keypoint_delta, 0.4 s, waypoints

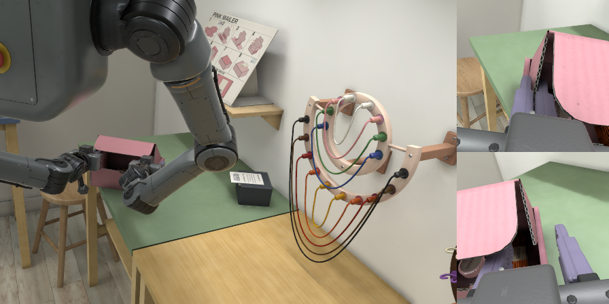R -172 613 1156, 9 24 97, 100 0 -9, 52. L -366 618 1190, 9 24 97, 100 1 -10, 6. Base. Camera 722, 6 42 91, 99 -13 0

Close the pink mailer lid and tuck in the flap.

R543449471493571468491543488 L500500499495501501506501500 B500500500
